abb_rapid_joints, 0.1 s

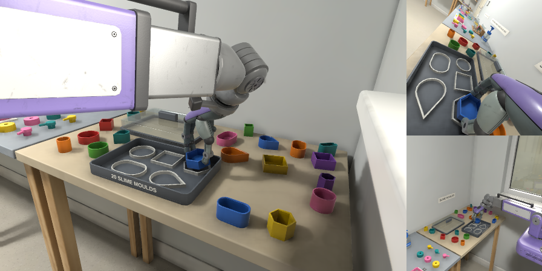R joints 18 84 90 37 -81 -86, 626 -66 45, 0 0 -100, 44 90 0, 50, tips 15 14 122, 24 79 123, 6 79 123, -8 29 67, -17 31 59. Torso joints 602. Base. Camera 183 -323 293, 82 44 -37, 49 -87 3
MoveAbsJ [17.8,84.4,90.3,37.1,-80.5,-86.4], vmax, fine, tool0;
g_MoveTo 50.3;
Set_thumb [15.4,13.5,122.1];
Set_index [23.6,79.1,123.2];
Set_middle [5.9,78.7,122.9];
Set_ring [-8.1,28.7,67.1];
Set_little [-16.9,31.1,58.5];
Set_torso [601.5];
Set_base [0.0,0.0,0.0];

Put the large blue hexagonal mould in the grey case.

MoveAbsJ [18.0,84.3,98.3,37.5,-82.5,-85.9], vmax, fine, tool0;
g_MoveTo 35.5;
Set_thumb [15.4,19.7,121.3];
Set_index [22.9,76.0,123.2];
Set_middle [5.9,74.4,122.1];
Set_ring [-8.1,28.7,64.7];
Set_little [-16.1,30.8,59.8];
